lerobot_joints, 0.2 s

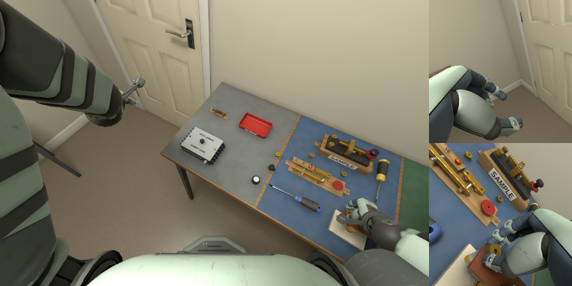R joints 128 57 -44 130 -44 46 -56, 261 -450 83, 1 1 -100, 84 -55 0, 11, tips 12 27 104, 20 49 106, 5 52 106, -8 36 47. L joints 151 -7 -1 127 20 26 70, 540 262 329, 53 -19 -83, -56 -81 -18, 18, tips 13 -18 105, 13 -61 106, 6 -37 62, -9 -34 55. Torso joints 830. Base. Head 0 58. Camera 123 -2 746, 53 0 -85, 0 -100 0
{"right_j1.pos": 127.6, "right_j2.pos": 57.4, "right_j3.pos": -43.9, "right_j4.pos": 130.3, "right_j5.pos": -44.0, "right_j6.pos": 46.4, "right_j7.pos": -56.4, "right_grip.pos": 14, "right_thumb_x.pos": 12.0, "right_thumb_y.pos": 27.1, "right_thumb_z.pos": 104.2, "right_index_x.pos": 20.1, "right_index_y.pos": 48.9, "right_index_z.pos": 105.7, "right_middle_x.pos": 4.7, "right_middle_y.pos": 52.4, "right_middle_z.pos": 105.7, "right_ring_x.pos": -8.2, "right_ring_y.pos": 35.8, "right_ring_z.pos": 47.2, "left_j1.pos": 150.9, "left_j2.pos": -6.5, "left_j3.pos": -0.7, "left_j4.pos": 127.2, "left_j5.pos": 20.3, "left_j6.pos": 26.5, "left_j7.pos": 69.6, "left_grip.pos": 22, "left_thumb_x.pos": 12.8, "left_thumb_y.pos": -18.3, "left_thumb_z.pos": 104.5, "left_index_x.pos": 12.6, "left_index_y.pos": -60.6, "left_index_z.pos": 105.5, "left_middle_x.pos": 5.5, "left_middle_y.pos": -36.9, "left_middle_z.pos": 61.9, "left_ring_x.pos": -8.5, "left_ring_y.pos": -33.9, "left_ring_z.pos": 55.3, "t1.pos": 829.6, "forward.pos": 0.0, "left.pos": 0.0, "turn_left.pos": 0.0, "pan.pos": 0.0, "tilt.pos": 58.1}

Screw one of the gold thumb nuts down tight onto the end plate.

{"right_j1.pos": 127.2, "right_j2.pos": 54.0, "right_j3.pos": -35.8, "right_j4.pos": 132.6, "right_j5.pos": -23.1, "right_j6.pos": 56.6, "right_j7.pos": -29.2, "right_grip.pos": 0, "right_thumb_x.pos": 13.4, "right_thumb_y.pos": 38.7, "right_thumb_z.pos": 100.7, "right_index_x.pos": 18.6, "right_index_y.pos": 41.3, "right_index_z.pos": 102.7, "right_middle_x.pos": 4.6, "right_middle_y.pos": 44.1, "right_middle_z.pos": 102.1, "right_ring_x.pos": -8.1, "right_ring_y.pos": 35.9, "right_ring_z.pos": 47.1, "left_j1.pos": 151.0, "left_j2.pos": -6.6, "left_j3.pos": -0.6, "left_j4.pos": 127.3, "left_j5.pos": 20.3, "left_j6.pos": 26.5, "left_j7.pos": 69.7, "left_grip.pos": 22, "left_thumb_x.pos": 12.6, "left_thumb_y.pos": -18.5, "left_thumb_z.pos": 104.7, "left_index_x.pos": 12.3, "left_index_y.pos": -61.1, "left_index_z.pos": 105.4, "left_middle_x.pos": 5.5, "left_middle_y.pos": -37.0, "left_middle_z.pos": 62.1, "left_ring_x.pos": -8.5, "left_ring_y.pos": -33.9, "left_ring_z.pos": 55.4, "t1.pos": 829.5, "forward.pos": 0.0, "left.pos": 0.0, "turn_left.pos": 0.0, "pan.pos": -0.1, "tilt.pos": 57.9}
